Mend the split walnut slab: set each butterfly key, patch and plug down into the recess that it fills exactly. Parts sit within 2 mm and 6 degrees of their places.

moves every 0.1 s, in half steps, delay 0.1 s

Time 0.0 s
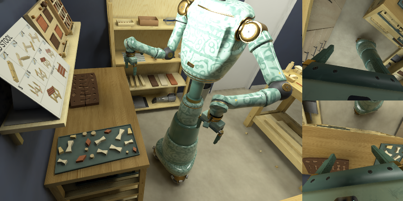C540 R474676544501600500557499418110e542639556 L585678399500600499443500582110e655609413

hold
B501499502
B505498508
B509496517
B514494526
B518492533
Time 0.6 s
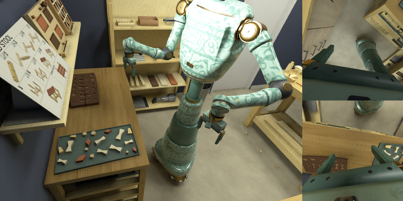C540 R471676539501600500559499420110e539639554 L587678398500600499440500580110e656609414

B521491539
B524490545
B527489549
B529489553
R498500499 L498500499 B530488554
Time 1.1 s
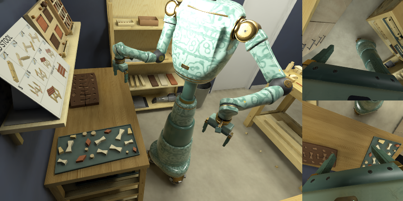C540 R457676513501600500572499430110e523639540 L595678393500600499428500569110e660609420

B530488555
B530488554
B528489551
B526490547
B523490542
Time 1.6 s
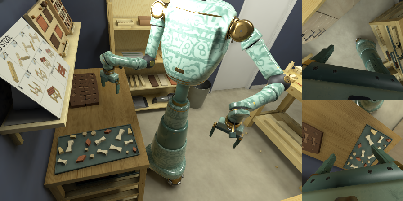C540 R446676479501600500584499446110e505639519 L606678390500600499415500553110e664609429

B520491537
B516493529
B512495522
B507497514
hold
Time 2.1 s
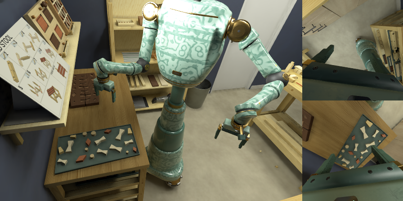C540 R443676459501600501590499457110e496639504 L612678389500600499410500543110e665609435

hold
hold
hold
hold
hold
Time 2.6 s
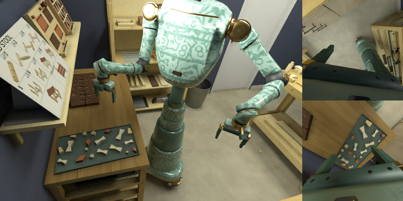C540 R443676458501600500590499457110e496639503 L613678389500600499409500542110e666609436

hold
hold
hold
R500506500e500506500 L500506500e501502496
R500518500e500518500 L500518500e504508493
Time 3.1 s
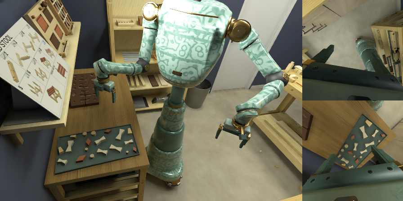C540 R443676458501600500590499457110e496639503 L612678389500600499409500542110e666609436

R500530500e500532500 L500530500e504518493
R500540500e500540500 L500540500e504528493
R502550501e498544506 L500548500e501534493
R500552503e496544507 L502552501e500538494
R499546502e499542504 L502544501e500536497
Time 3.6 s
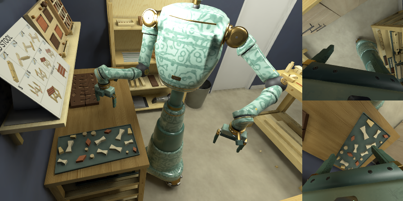C540 R443687458501600500590499457110e495648504 L613689389500600499409501542110e666615434

R499538502e501540498 L499536502e503534497
R500536500e501540498 L499536502e501534496
R500538500e500540500 L500540500e501534496
R500540500e500540500 L500540500e501536496
R500540503e500542500 L500540500e503536497
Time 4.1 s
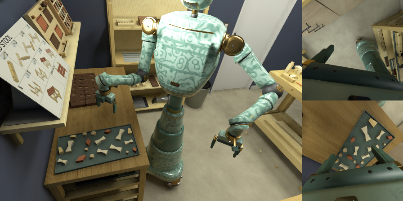C540 R443698458501600500590499457110e495659504 L613700389500600499409500542110e666625433

R500542500e500542500 L500540500e500538497
R500540500e501542498 L502540501e501536496
R500540500e501542498 L500540503e501536496
R502540501e501542498 L499540502e501536496
R502540501e501542498 L500538500e501536496
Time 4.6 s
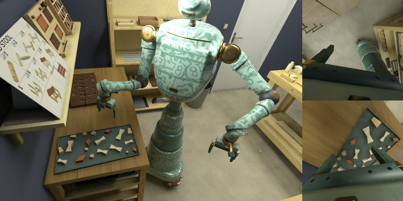C540 R443710458501600500590499457110e495671504 L612712389500600499409500542110e667635432

R500532500e504540493 L501532498e504532495
R500520500e505532488 L500522500e505522494
R500508500e504516493
hold
hold
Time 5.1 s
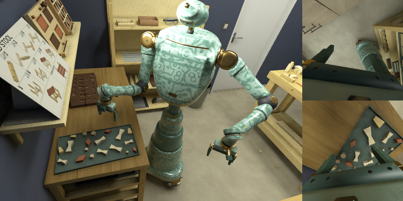C540 R443716458501600500590499457110e496680502 L612718389500600499409500542110e667642431

hold
hold
hold
R500498500
Re506510487 L500498500e504504498
Re511520478 Le508510497
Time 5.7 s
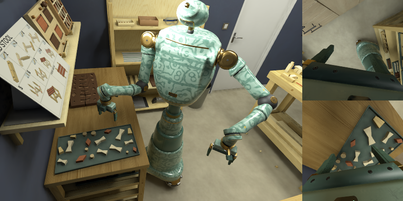C540 R443716458501600500590499457110e496679502 L612718389500600499409500542110e667642431

Re514524472 Le508514497
Re515522468 Le508514497
Re513518469 Le507514495
R500500503e511514475 L502500501e505512497
Re507510482 Le504510498
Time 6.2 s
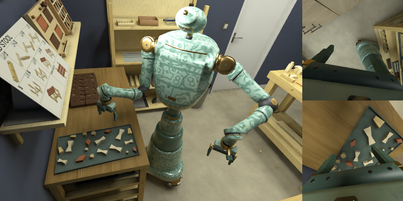C540 R443716458501600500590499457110e499685495 L612717389500600499409500542110e669645430

hold
hold
hold
hold
hold
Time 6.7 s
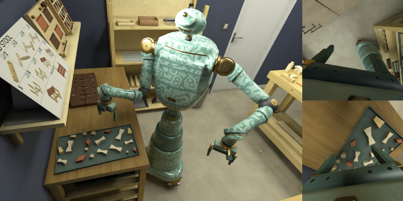C540 R443716458501600500590499457110e500686492 L613718389500600499409500542110e670646430

R501498490499498502500
R501490472495496503500
R505480449490492505500e487496494
R512472425488488505500e480494493
R520464406483484507500e474492490 L500500500
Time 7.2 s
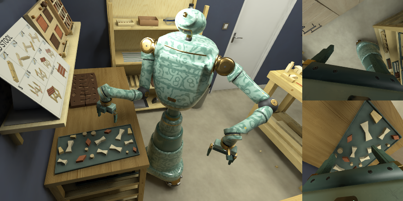C540 R444713450498600496592500461110e499686492 L613718389500600499409500542110e670646430

R535458393481480507500e469490489
R552458389482478506500e465488488
R567462389483474504500e462484488
R581474401486474501500e461484490
R592488416490474499500e458484490
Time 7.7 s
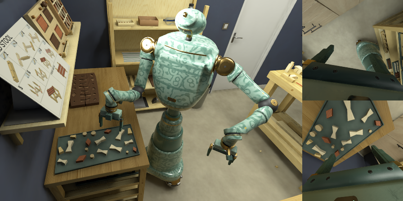C540 R457703421495598480598501481110e490682488 L613718389500600499409500542110e670646430

R598504436498476499500e457482492
R596522459504478498500e458480493
R585538481508482497500e460482497
R571548501512488495500e462484498
R556554515515492498500e464484498
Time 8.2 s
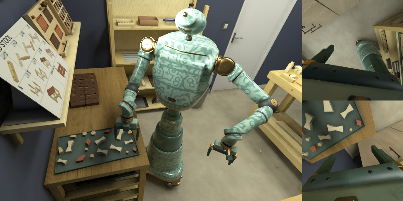C540 R482708408500598483600500500110e480677486 L613718389500600499409500542110e670646430

R541558525517496499500e467484501
R528554532517498499500e472486502
R516546530514500499500e476488503
R509538526511502499500e482490503
R504524520507502501500e489494501
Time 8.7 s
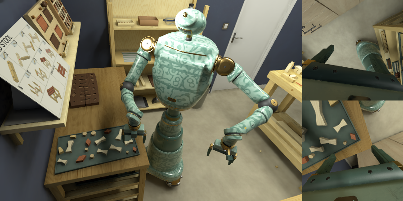C540 R490722415500600497600500502110e472673486 L613718389500600499409500542110e670646430

R501510511
hold
R502500501501500498500
R500500500
hold
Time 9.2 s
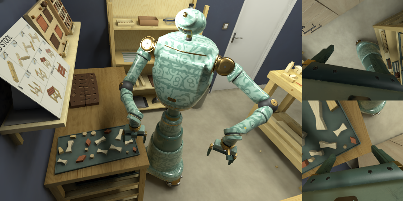C540 R491724417500600500600500502110e470673486 L613718389500600499409500542110e670646430

hold
L500502500
L500506500
Re496508499 L499508502e500506497
R502498501 L499510502e503508497
Re494514498 L499514502e501512498
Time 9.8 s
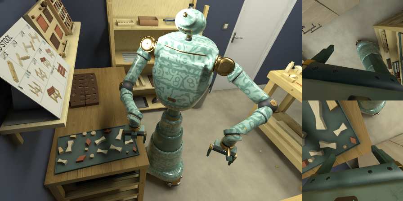C540 R491724417500600500600500502110e470673486 L613719389500600499409500542110e670647430

Re495512496 L500516500e501514498
Re494514495 L502518501e501518498
Re491516495 L500520500e501520498
Re490518494 L500524500e500524497
Re490520494 L500528500e500526497
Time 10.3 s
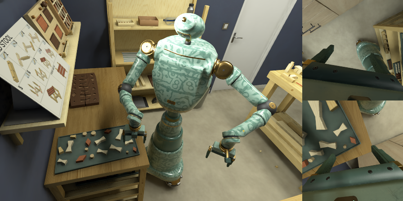C540 R491724417500600500600500502110e468677485 L613724389500600499409500542110e670651429

Re489522491 L500530500e500528497
Re488520489 L500530500e501530496
R500498500e485522490 L500534503e501532496
Re484520488 L500536503e501532496
Re482520487 L502538501e501536496
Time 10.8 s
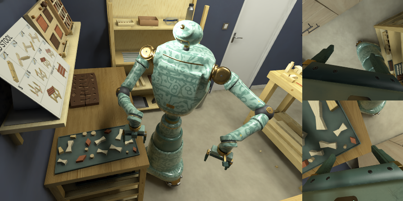C540 R491724417500600500600500502110e465683483 L612733389500600499409500542110e670659428

Re479518484 L500540500e501536496
Re478516483 L500542500e501538496
Re478514483 L500542500e501538496
Re478512483 L500542500e501538496
Re475510483 L500544503e500540494
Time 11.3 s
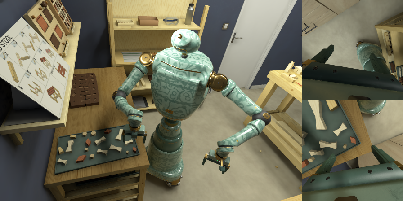C540 R491724417500600500600500502110e459688479 L613744389500600499409500542110e670669427

Re476508482 L500544500e501540496
Re478508483 L500544500e500538494
Re478506483 L502544501e500538494
Re478504483 L502546501e500538494
Re478504483 L500542500e500538494
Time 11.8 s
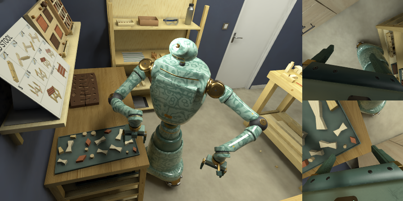C540 R491724417500600500600500502110e453691474 L613757389500600499409500542110e671680426

Re480504483 L500538500e501534493
Re480506483 L500540503e501536493
R502498501500502500500e480504483 L502542501e501536493
Re480504483 L500540500e501536493
Re482504484 L499540502e499536492
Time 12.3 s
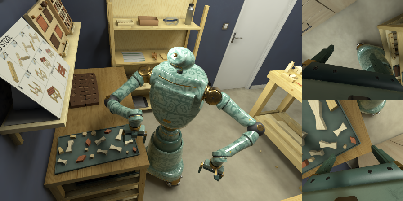C540 R491724417500600500600500502110e447692469 L613769389500600499409501542110e671690424

R499500502e482504484 L499540502e499534492
Re483502486 L500538500e501532493
Re486504485 L502538501e501532493
Re488504484 L502536501e501530493
R502500501e488504484 L500534500e501530490
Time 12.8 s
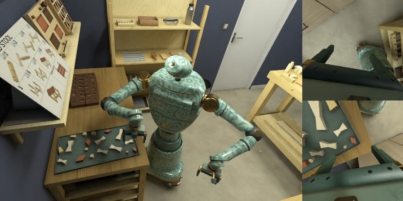C540 R491724417500600500600500501110e443693465 L613780389500600499409501542110e671699423

Re488504484 L500532500e501526490
Re489502488 L500530500e499524492
R500500500e492502491 L500526500e500522494
Re494502492 L502524501e500520494
Re494504492 L500524503e500518494
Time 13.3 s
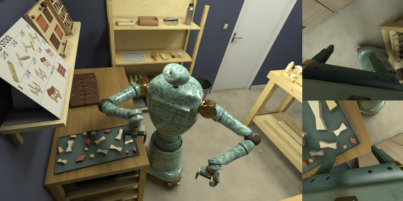C540 R491724417500600500600500501110e440694461 L612788389500600499409501542110e671706420

Re495504493 L500520500e500516494
Re495502496 L500516500e500512494
Re495502496 L502514501e498510496
R502502501 L502512501
Re497504497 L500508500e500508497
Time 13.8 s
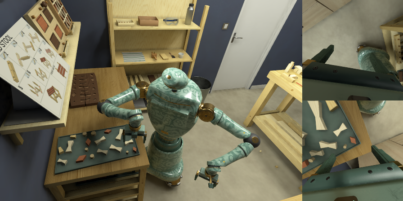C540 R491724417500600500600500501110e438694460 L613794389500600499409501542110e671710419

L500504500
hold
hold
hold
hold
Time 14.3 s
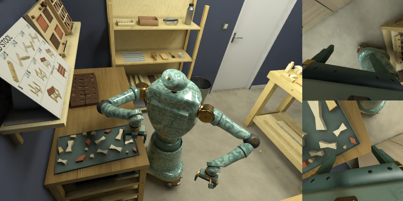C540 R491724417500600500600500501110e438694459 L613795389500600499409500542110e671711419

R500518500
R499536502e495518506
R499544502e492518509
R499548502500500500460e496522507 L499500502
R500546500498500499460e496530507
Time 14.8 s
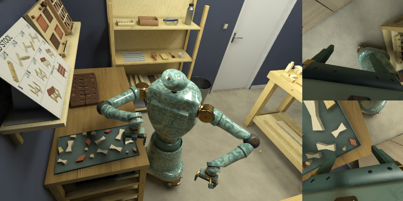C540 R491731417500600500600500501110e437698460 L613795389500600499409500542110e671711419

R502542501498500499460e498534506
R499530502
R499516502500500500460
R502506501500500500465
hold
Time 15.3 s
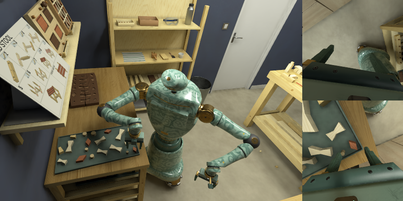C540 R490740417500600500600500501070e437704462 L612795389500600499409500542110e671711419

hold
hold
hold
R502504507501498498500
R504508511
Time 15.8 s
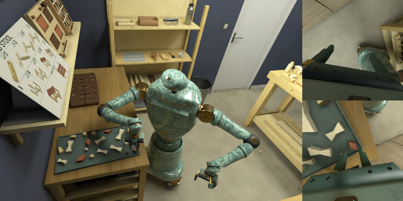C540 R491740417500600500600500502037e437704461 L612795389500600499409500542110e671711419

R504510511
R502512510501500498500
R502518507
R502520504
R502520501
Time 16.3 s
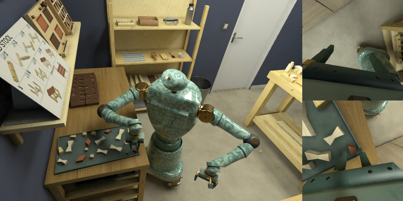C540 R491744419502600501600498502037e436707463 L612795389500600499409500542110e671711419

R500518500
R500514500
hold
R500502500
R500500500500500500464
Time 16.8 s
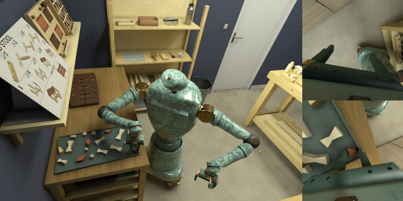C540 R492748419502600501600498502037e436711463 L612795389500600499409500542110e671711419

hold
hold
hold
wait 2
R500482503e500492497
R499462502e498476496
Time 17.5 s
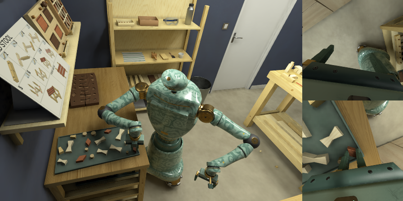C540 R491748419502600501600498502020e437711463 L612795389500600499409500542110e671711419

R496444505e494454498
R488432508e488442505
R463432521500502500500e474446527
R436444534500504500500e459448557
R417466544500504500500e450462579
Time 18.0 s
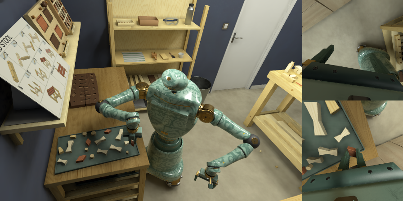C540 R486732422502600500600498501020e433699465 L612795389500600499409500542110e671711419

R410488549501506498500
R410498549503506500500
R407500549502506501500
R407500552500506503500
R409500553502506501500
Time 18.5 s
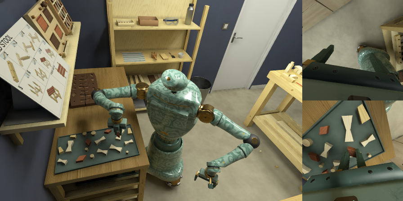C540 R461729435502600500600498496020e422695489 L612795389500600499409500542110e671711419

R412500556502504501500e488510590
R415500561500504500500
R421500569500506500500
R427500572502506501500
R430500577502506501500
